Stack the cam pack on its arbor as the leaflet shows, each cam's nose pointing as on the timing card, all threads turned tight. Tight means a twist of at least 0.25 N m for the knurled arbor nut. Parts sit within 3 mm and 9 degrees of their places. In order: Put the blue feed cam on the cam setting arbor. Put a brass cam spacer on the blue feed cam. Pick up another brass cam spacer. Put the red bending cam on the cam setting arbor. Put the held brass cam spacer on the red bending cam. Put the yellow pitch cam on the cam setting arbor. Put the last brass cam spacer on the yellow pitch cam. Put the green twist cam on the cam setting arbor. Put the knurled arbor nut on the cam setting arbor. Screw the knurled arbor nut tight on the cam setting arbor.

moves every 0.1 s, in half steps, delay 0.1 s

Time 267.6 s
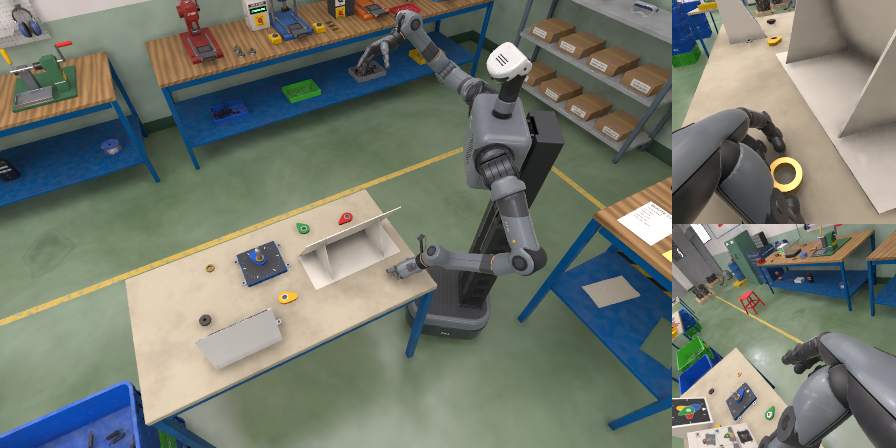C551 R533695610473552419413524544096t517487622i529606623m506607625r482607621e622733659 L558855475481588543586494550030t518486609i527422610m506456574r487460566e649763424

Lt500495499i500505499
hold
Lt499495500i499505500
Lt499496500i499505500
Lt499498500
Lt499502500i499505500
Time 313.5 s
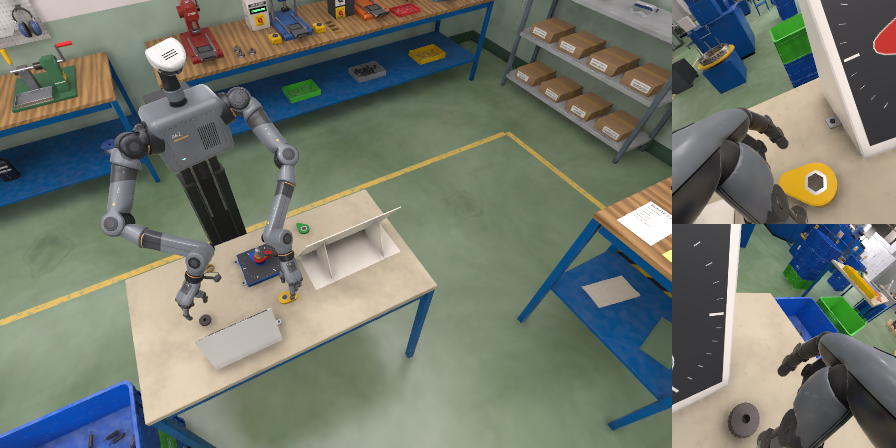C551 R360825415500600501440500420042t517506623i527586625m506544575r487540567e292766472 L443838443481598492442495581057t516502623i528401625m506456574r487460566e442761553

hold
Lt500504499
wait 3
L492516498t500492501i499506501
L487528494500498500500t500487501i499512501
L489522495t500483501i499515501
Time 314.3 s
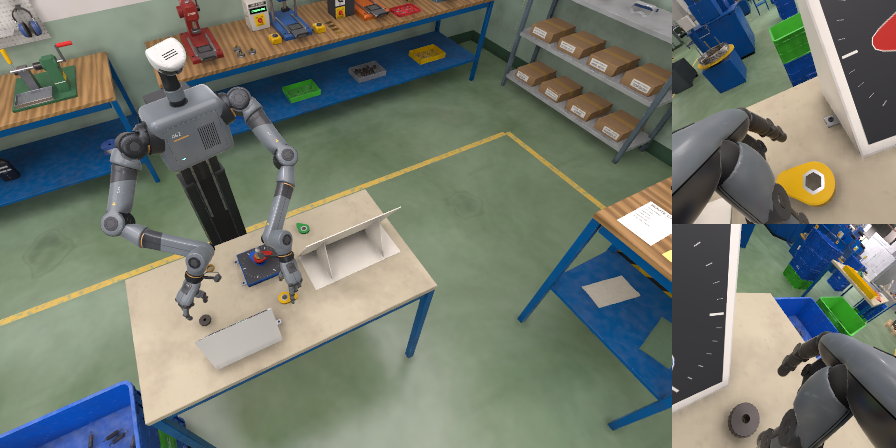C551 R360825415500600501440500420042t517506623i527586625m506544575r487540567e292766472 L442841443481598492441495581065t517509623i529399625m506456574r487460566e441762553

L495508496500498500500t500487500i499512500
L496512499t500493500i500505500
L492522498500498500500t500498500i500501500
L494528498t500494500i500505500
L497526497t500499500i500502500
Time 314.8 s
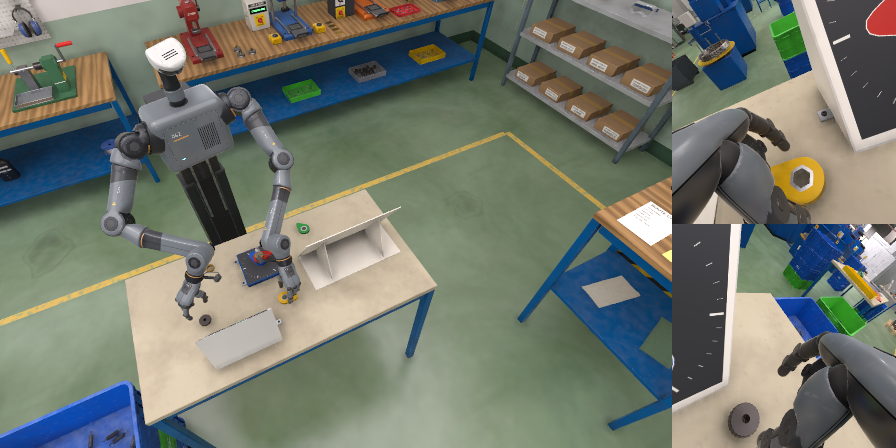C551 R360825415500600501440500420042t517506623i527586625m506544575r487540567e292766472 L440846442481598492440495580043t517494623i527412625m506456574r487460566e436764550

L500524500t500496500i500503500
L500522500t500502500i500499500
L502514501
Li500499500
hold
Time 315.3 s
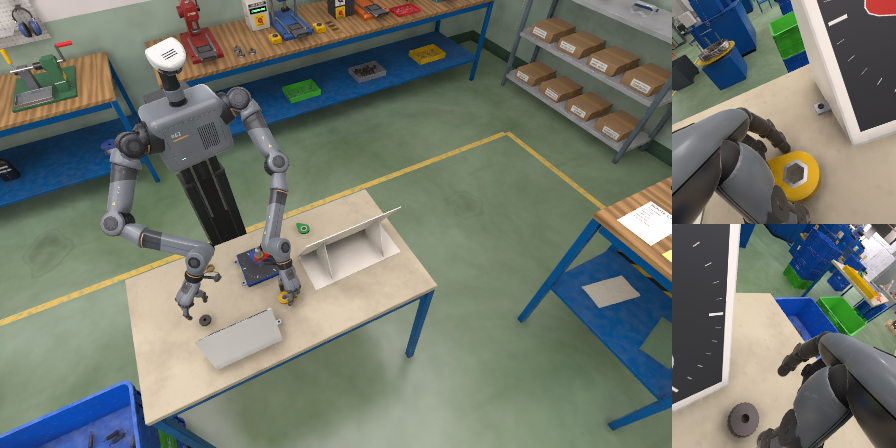C551 R359825415500600500440500420042t517506623i527586625m506544575r487540567e292766472 L440850441481598491440496580040t517492623i527415625m506456575r487460566e432766548

Li500499500
Lt500497500i500503500
Lt500495500i499505500
hold
Lt500496500i500505500
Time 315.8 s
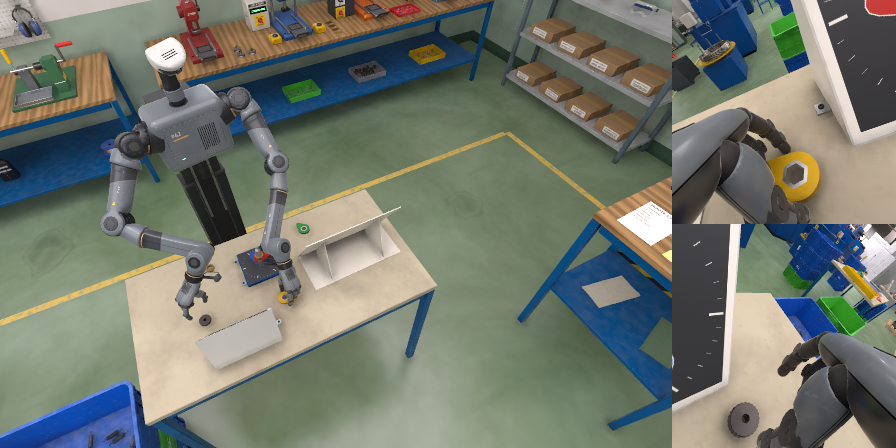C551 R359825415500600501440500420042t517506623i527586625m506544575r487540567e292766472 L441850441481598491440496580037t517490623i527416625m506456575r487460566e432766548

Li500505500
Lt500502500i499505500
Lt500500501i500502500
Lt500494500i499508500m500500499r500500499
Lt501485499i499515499m500500497r500500497
Lt501480497i498521497
Lm500500497r500500497
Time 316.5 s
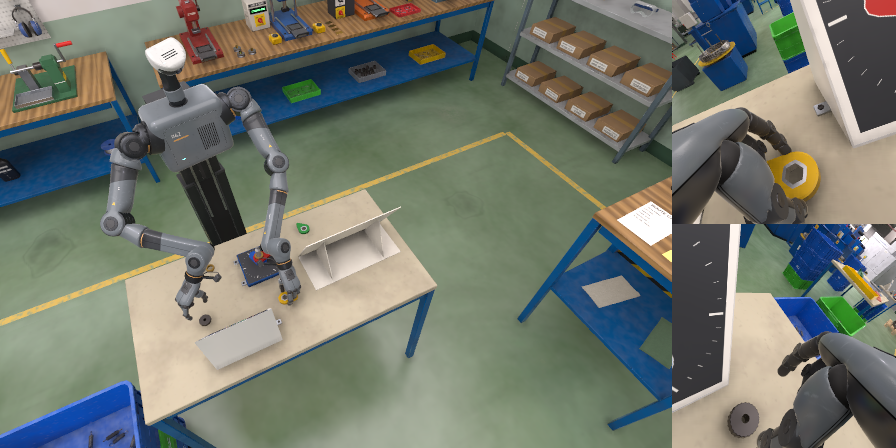C551 R359825415500600501440500420042t517506623i527586625m506544575r487540567e292766472 L440850441481598491440496580030t516486624i527420625m506456573r487460564e432766548

Lt502481497i498521496m500500497r500500497
Lm500500497
Lm500500497r500500497
Lm500500497r500500497
hold
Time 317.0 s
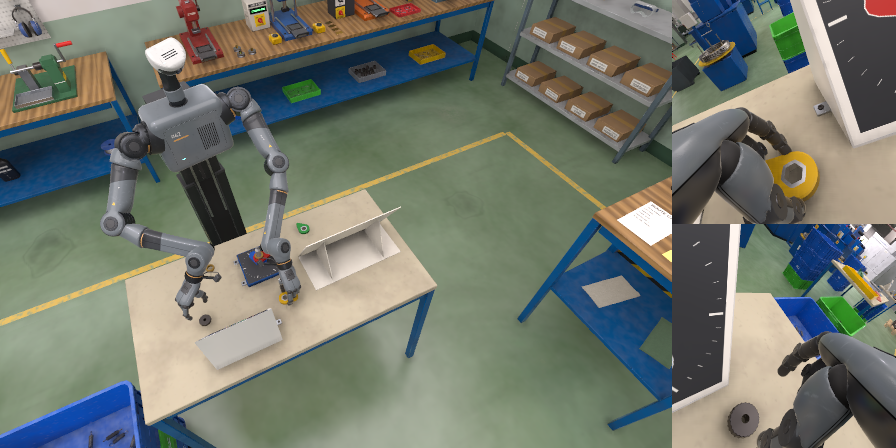C551 R359825415500600501440500420042t517506623i527586625m506544575r487540567e292766472 L440850441481598491440496580029t515484623i526421625m506456568r487460560e432766548

Lt504482497m500500497r500499498
L499504504
L499496504
L499484504m500499498r500499499
L499464502e530486511
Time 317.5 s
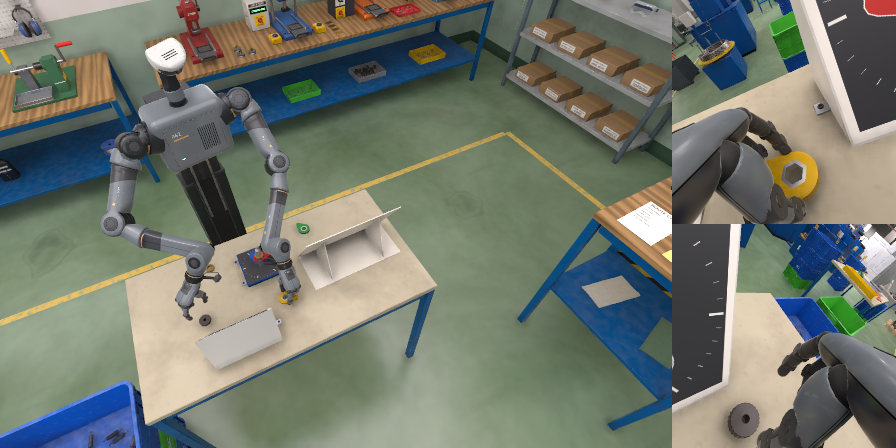C551 R360825415500600501440500420042t517506623i527586625m506544575r487540567e292766472 L440849441481598492440495580029t516485623i526421625m506456565r487458558e433766549

L498448501e540478514
L495428503500504500500
L489412507502512501500
L479410515504524499500
L468418522505532497500
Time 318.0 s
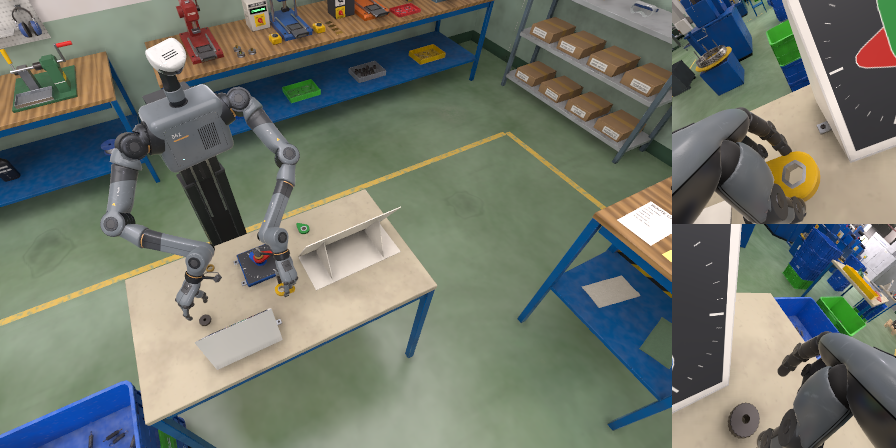C551 R360825415500600501440500420042t517506623i527586625m506544575r487540567e292766472 L439833443481598493445495583030t516485623i526421625m506455563r487458557e443760553

L465426527504536499500e546454520
L465436531504538499500e542452519
L467446534504538501500
L466456536504538501500
L468462536504538501500
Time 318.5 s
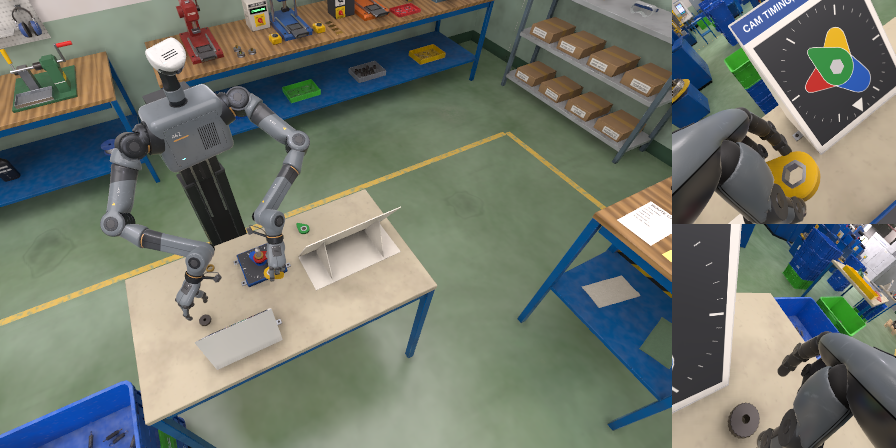C551 R360825415500600501440500420042t517506623i527586625m506544575r487540567e292766472 L430816451482598503475493596030t516485623i526421625m506455563r487458557e455749559

L473470536504538501500
L475476534501538502500
L476480530501538502500
L479482527502538501500
L482486524502538501500
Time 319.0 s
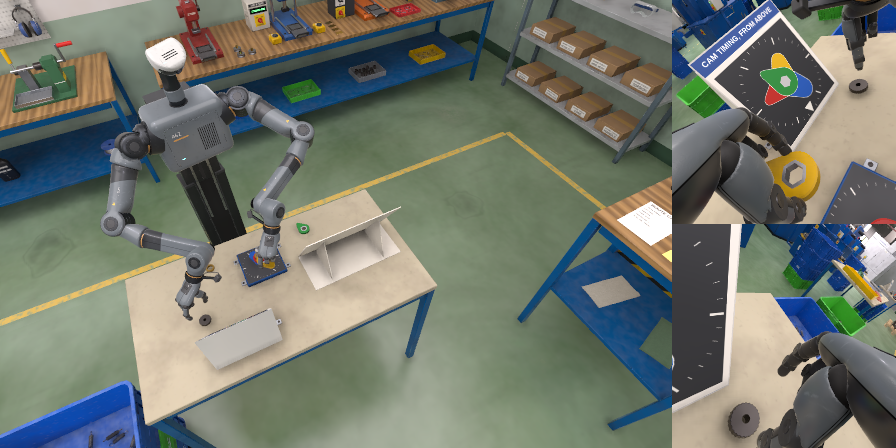C551 R360825415500600501440500420042t517506623i527586625m506544575r487540567e292766472 L422809460484598511510491599030t516485623i526421625m506455563r487458557e460742564

L485490523500538500500
L486490519500538500500
L488494517500536500500e502482492
L491496516500536500500
L491498516500538500500
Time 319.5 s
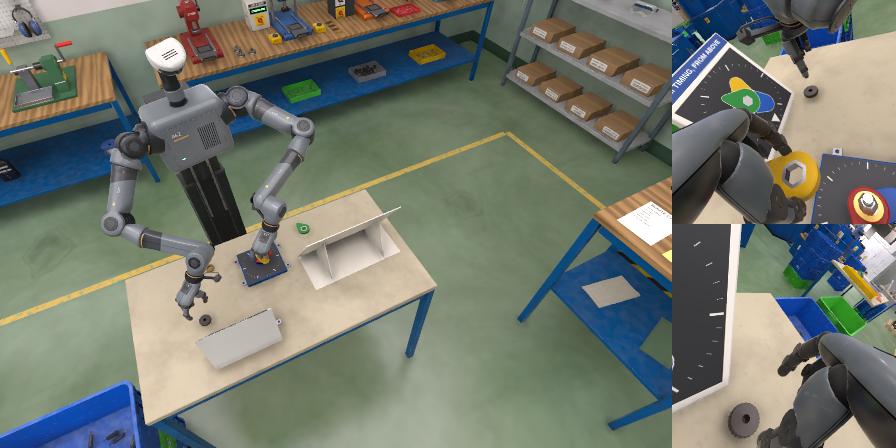C551 R360825415500600501440500420042t517506623i527586625m506544575r487540567e292766472 L419808466490598515543491590030t516485623i526421625m506455563r487458557e461737563

L489500516501538502500
L487504517499536502500t504481497i498521496r500499499
L487506517499536502500
L486510519499536502500
L484512520497536503500
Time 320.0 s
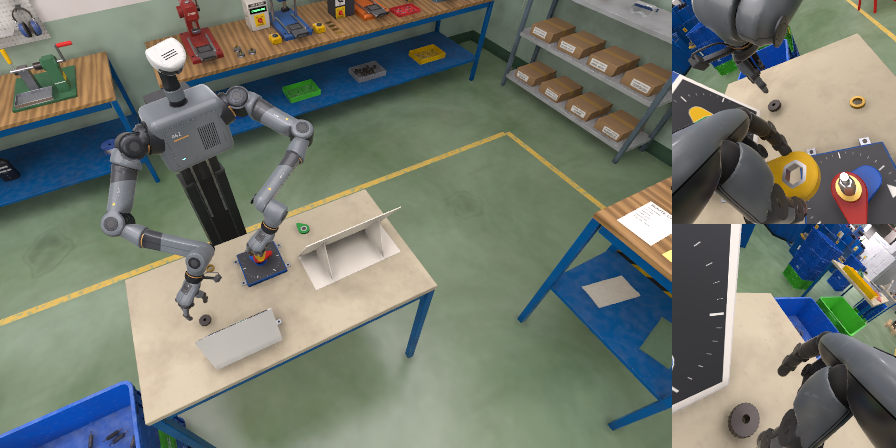C551 R360825415500600501440500420042t517506623i527586625m506544575r487540567e292766472 L416809470494598518571492569030t517485624i526421625m506455563r486457556e460738561

L481516521497536503500
L484514520497532503500
L485512516497524503500
L490510514497518503500
L495506509499510502500
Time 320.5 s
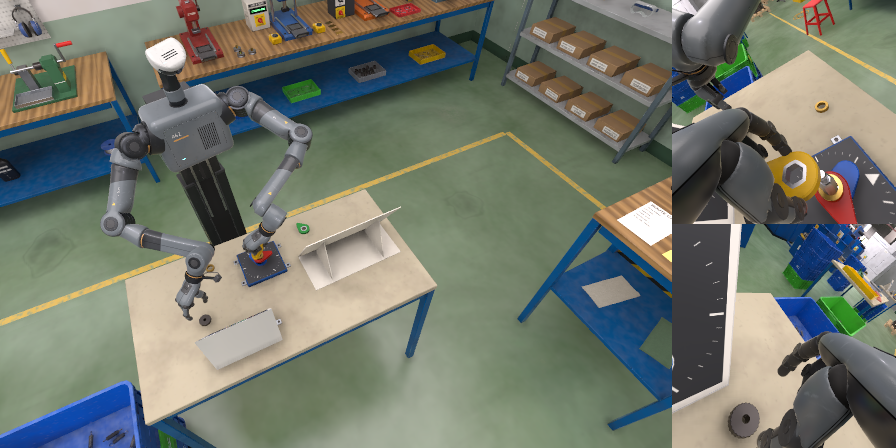C551 R360825415500600501440500420042t517506623i527586625m506544575r487540567e292766472 L412813475497599516588496547030t517485624i526421625m506455563r486457556e458742559

hold
hold
hold
L493510515500502500500
L488522528501504502500
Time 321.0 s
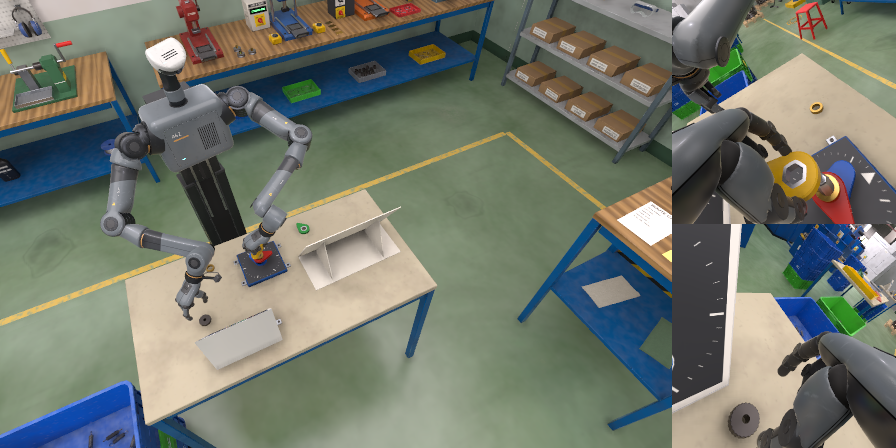C551 R360825415500600501440500420042t517506623i527586625m506544575r487540567e292766472 L411814476497599516590496544030t517485624i526421625m506455563r486457556e458742559

L491532524e500510506
L495534511
L499530502
L500524500
L498518499
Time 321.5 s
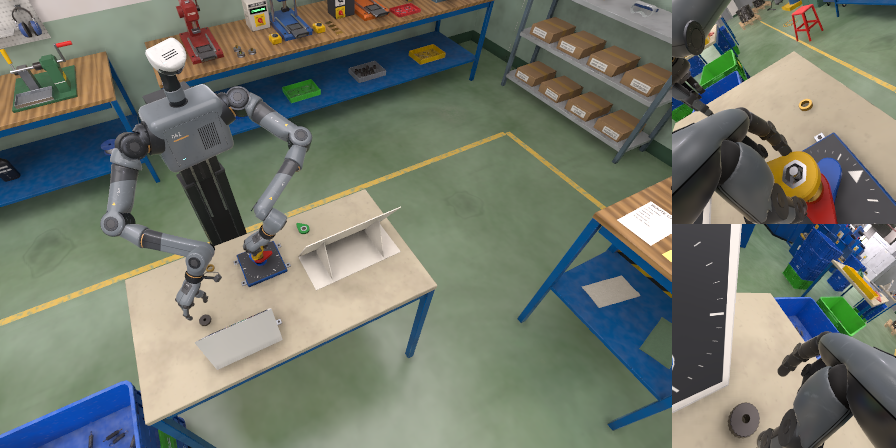C551 R360825415500600501440500420042t517506623i527586625m506544575r487540567e292766472 L410823480496599517590497543030t517485624i526421625m506455563r486457556e457746561

L498516501
L499516502
L502514501
L502508501
hold
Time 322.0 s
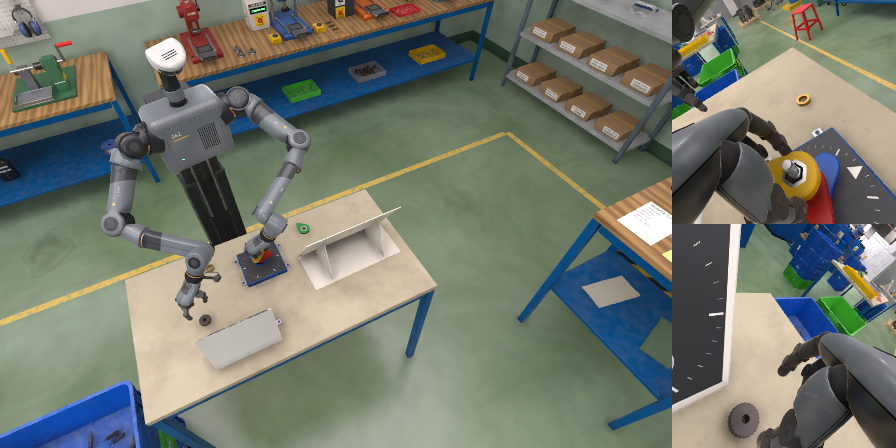C551 R359825415500600501440500420042t517506623i527586625m506544575r487540567e292766472 L409827480496598517590497542030t517485624i526421625m506455563r486457556e456748560

hold
hold
L500508500
L500518500
L500522500
L500518500
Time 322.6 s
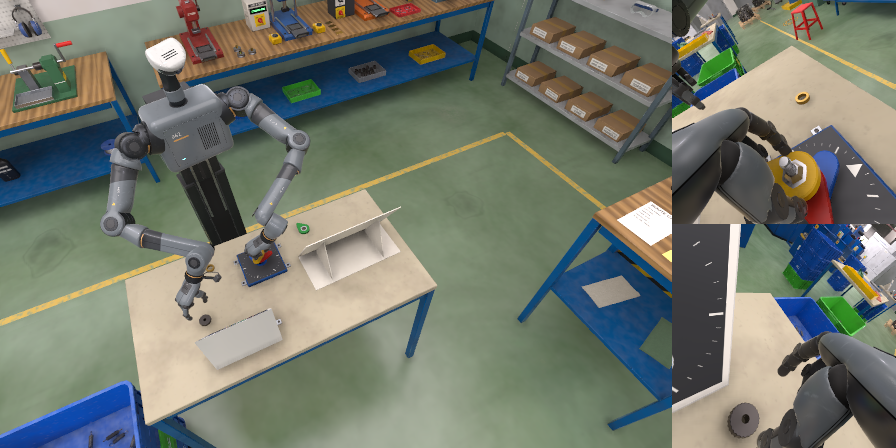C551 R359825415500600501440500420042t517506623i527586625m506544575r487540567e292766472 L409830480496598517590497543030t517485624i526421625m506455563r486457556e455750560

L500510500
hold
hold
Rt500499500i500501500 L500500500
Rt500495501i501506501
Rt500489500i501512500
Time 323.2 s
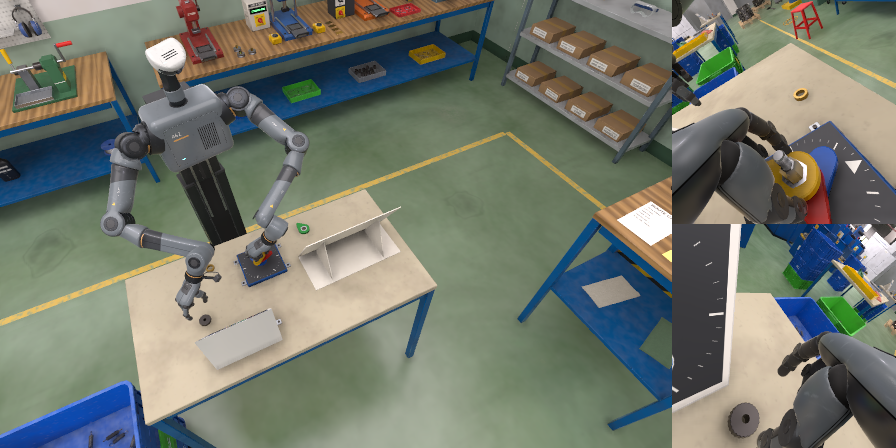C551 R360825415500600501440500420043t517506623i527586625m506544575r487540567e292766472 L409832480496599517590497543030t517485624i526421625m506455563r486457556e454751560

Rt500485499i501515499
Rt500486498i501513498
hold
hold
hold
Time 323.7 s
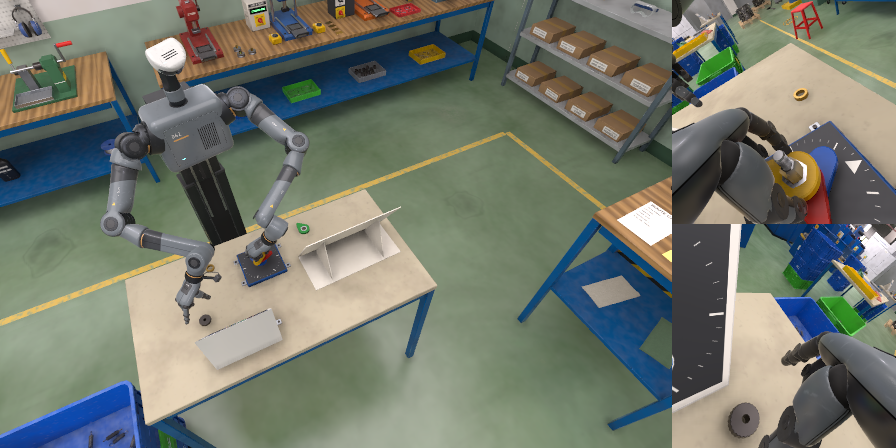C551 R360825415500600501440500420070t517487622i529605624m506544575r487540567e292766472 L409832480496599517590497543030t517485624i526421625m506455563r486457556e454751560

hold
R500498500498500499500t500505501i499495501 L500502500500498500500t501490499i499511499
Rt500511502i499489501 L500502500500494500500t500499500i500501500
Rt500513502i499488501 Lt500501500i500499500
R499500502500498500500t500513498i499491499 L500498500t500501500i500498500
R497500516497492495500t500511493i499492494 L501486498500502500500t500502500i500498500
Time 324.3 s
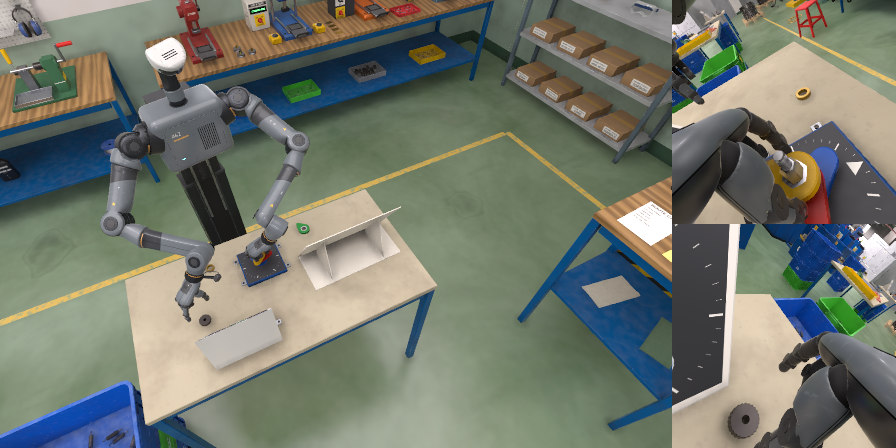C551 R360825415500600500440500420053t517498624i528593626m506544575r487540567e292766472 L409832480495599516589497545033t517487624i527420625m506455563r486457556e454751560

R496502534497486491500t500511488i499490488 L502468494500506500500t500502500i500498500
R487504557495482488500t500509491i499491492 L505456489t500507500i500493500m500501504r500502504e507476490
R480510573494476486500t500506500i499495500m500500498r500500499 L510448480i500495500m500502507r500503506e507472485
R470518585493474483500t500501496i500499496m500501500r500499500 L517438470502498501500m500502507r500502507e504470480
R464522592495474482500t500501500i500499499m500500499r500500499e406476543 L526432464506494502500m500500507r500501506
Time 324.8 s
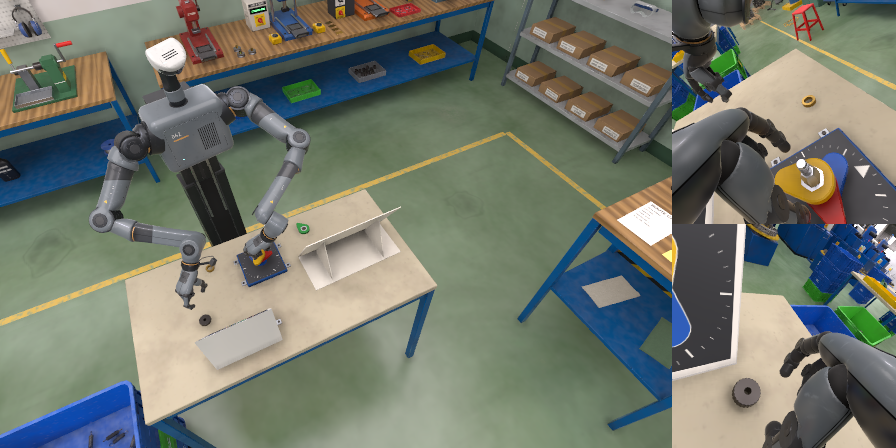C551 R357827428510599496455501411032t517513615i527581618m506544574r487540566e279766478 L411822477496599517590497543041t517493624i527413625m506457568r487459561e456746558

R462522593498472480500t501506498i500494497m500500498r500500498e407466545 L529452481511484503500r500500505
R463518593498472479500t500500497i500499496m500500501r500500501e415460547 L529478502515474507500m500499503
R470510593499474477500t500502499i500498499m500500501r500500501e424454546 L529494515517468507500m500500502
R475504591499474477500t499496498i500504498e433450541 L524496518514466508500
R480510586499474477500t499500500i500500499e445456538 L520498516512466510500
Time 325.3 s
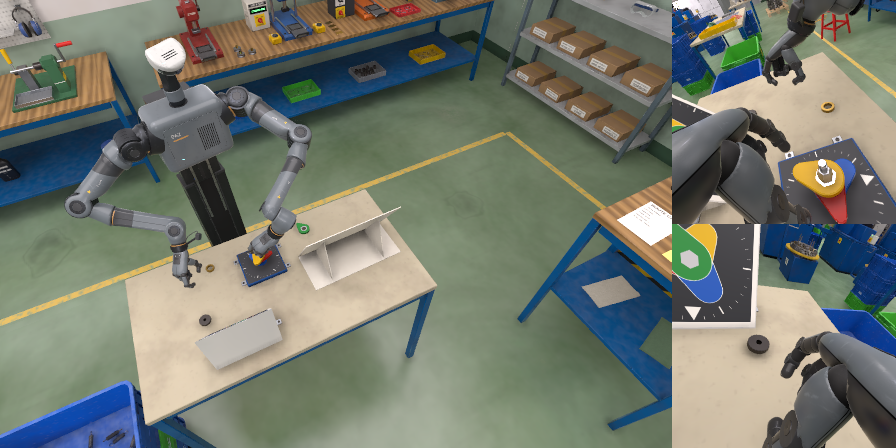C551 R348831454530595498480504402029t517515611i527577613m506544575r487540567e256757490 L418813475486596526580495560043t517495624i527413625m506456574r487460566e458741558

R485520579501474477500t500505499i499495498m500500497r500500497e458464535 L517498513510466509500
R486534567501472482500t500499500i500501500m500500501r500501500 L514498515510468509500
R488544555500474485500t501502499i500498500m500500499r500500499 L515500519509468511500
R492544541501478490500t500497500i500503500m500500502r500500502 L515500525511466514500
R493536529502484494500t500501500i500498499m500500499r500500499 L514500529511468514500
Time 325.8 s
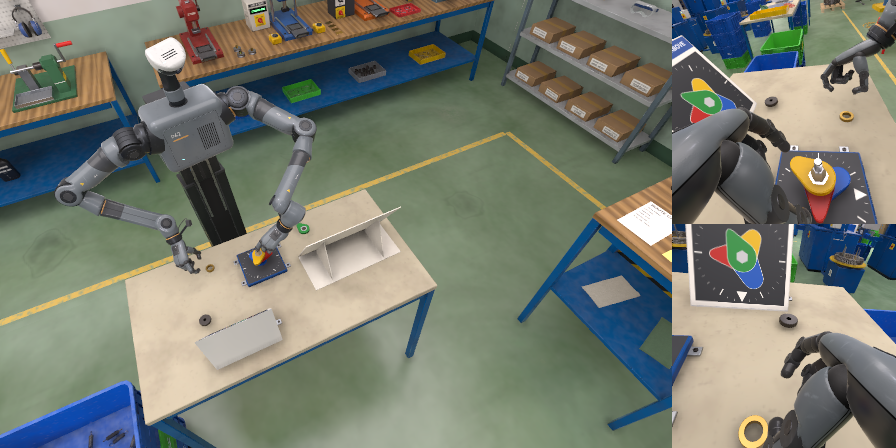C551 R345839473545589508505506400028t517516611i527577612m506544574r487540566e245750499 L422812480468591528558495582043t517494624i527413625m506456575r487460566e462741568

R496520513501492496500t500504499i500496498m500500497r500500497 L514500536510470516500
Rr500500497 L517500541512470516500
R500500500t500503499i500498499m500500497r500500497 L525498541512470516500
Rt500495499i501506500m500500503r500500503 L532498539512470516500
L537500536510470516500
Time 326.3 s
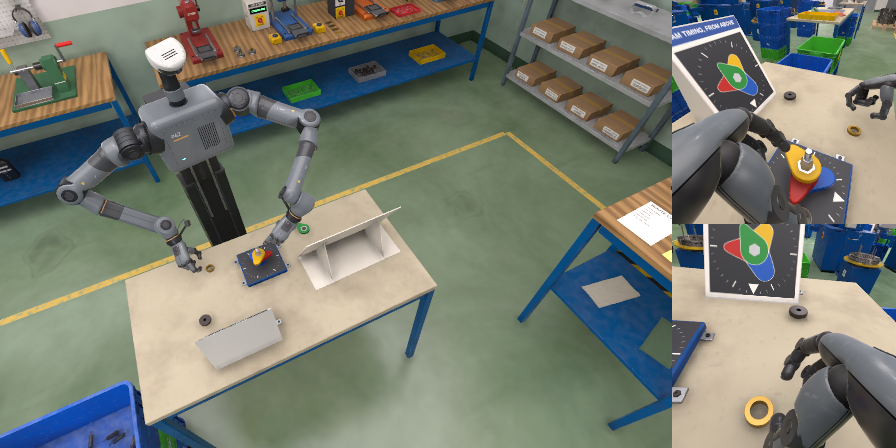C551 R344842476546588511511506401022t517520610i526573610m506544571r487540563e245751502 L427812490448582525533492594043t517494624i527413625m506456575r487460566e466740582

L537498530509472513500
L533498522507478511500
L523498515504484507500
L512500508
hold
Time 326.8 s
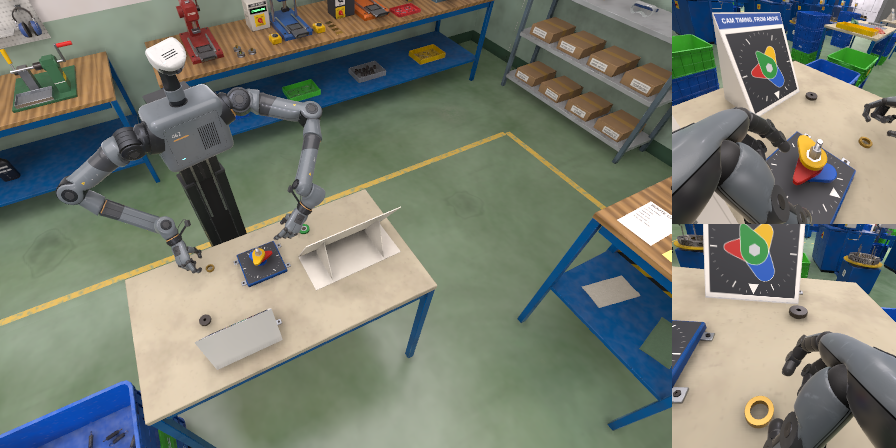C551 R344842476546588511511506401031t517514609i527579610m506544575r487540566e245751502 L435811496436575517513489599043t517494624i527413625m506456575r487460566e467738593

L500500500502500501500
L500500500
hold
R502502501
R512514502
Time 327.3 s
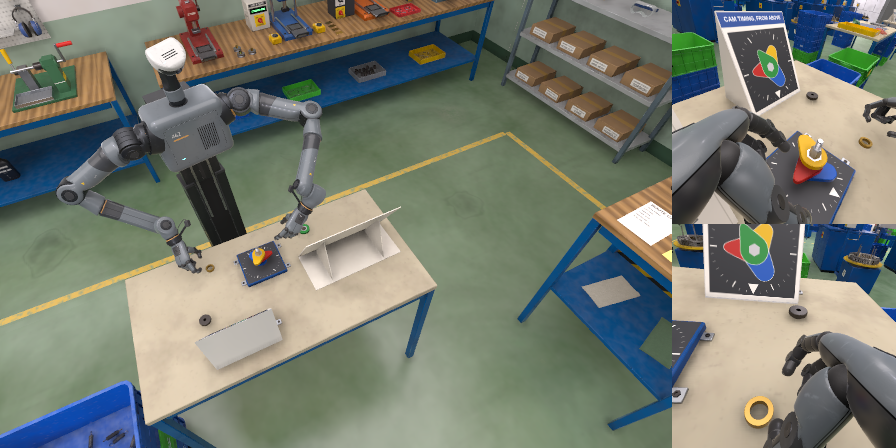C551 R344842476546588511511506401031t517514609i527579610m506544575r487540566e245751502 L435811496435574517513488598043t517494624i527413625m506456575r487460566e467738594

R524528505499498502500
R527536506
R524536505e523538501
R515532505 Le502494499
R508528502
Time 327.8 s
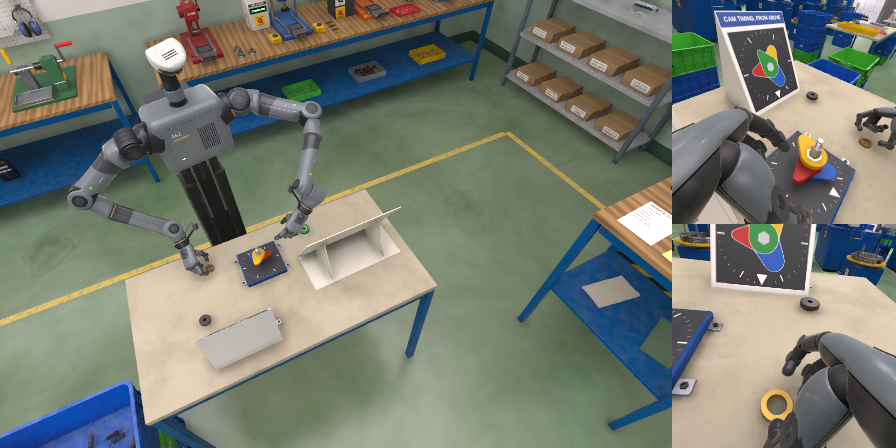C551 R350851477545588511512506401031t517514609i527579610m506544575r487540566e249760503 L435811496435574517513488598043t517494624i527413625m506456575r487460566e467738594

R502526501
R500524500
R500514500
Ri500500501
hold
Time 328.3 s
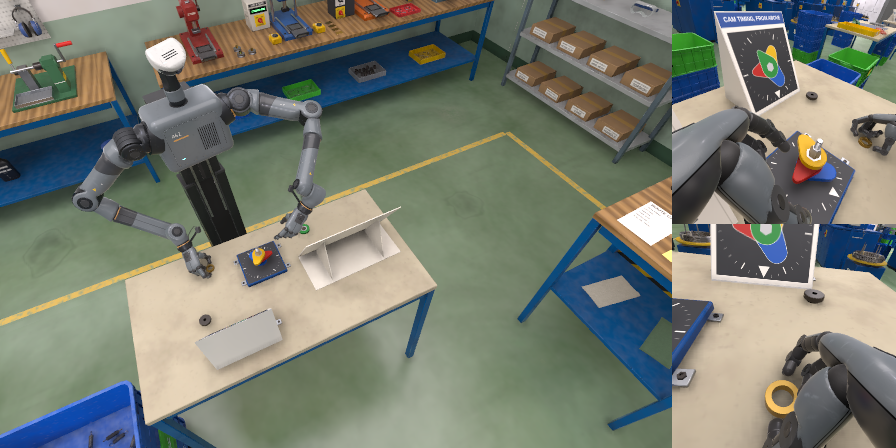C551 R350855477546588511512506401031t518514608i527579609m506544575r487540566e251764504 L435811497435574517513488598043t517494624i527413625m506456575r487460566e467737593

Rt499499501
Rt499503499i499497499
Rt499505499i499495499
hold
Rt499505500i499495500
Rt500504500i500495500
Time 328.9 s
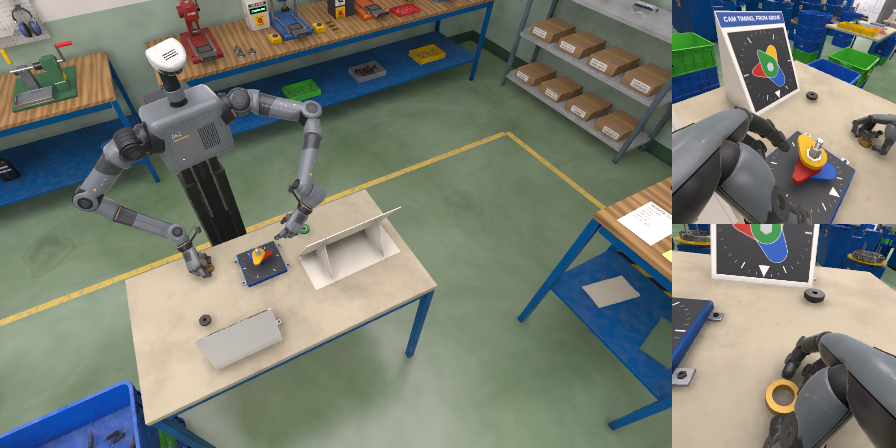C551 R350856477546588511512506401025t518518607i526574609m506544575r487540566e252764504 L435811497435574517513488598043t517494624i527413625m506456575r487460566e467737593

hold
Rt500503500i500495500
Rt499499500i500499500
Rt500502500i500497499m500500499r500500499
Rt500505499i500495498m500500497r500500497
hold
Rt500507499i500493498m500500497r500500497
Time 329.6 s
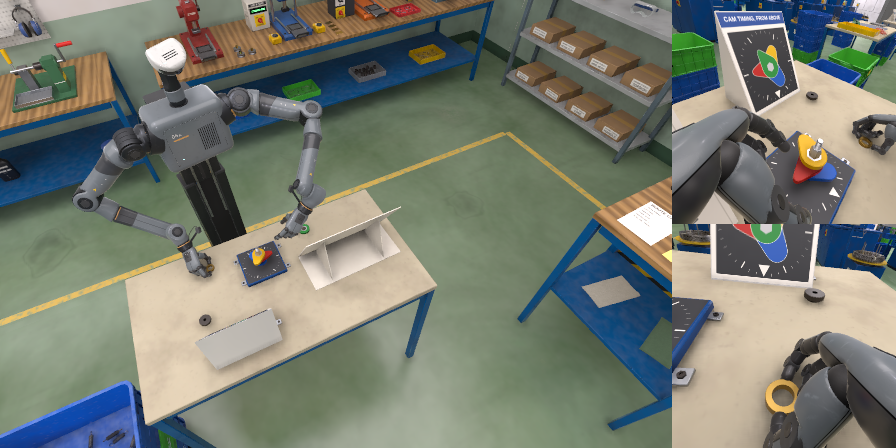C551 R350856477545588511512506401020t518520607i526570608m506544574r487540565e252764504 L435811496435574517513488598043t517494624i527413625m506456575r487460566e467737593

Rm500500497r500500497
Rm500500497
Rm500500497r500500497
Rm500500497r500500497
R499494498
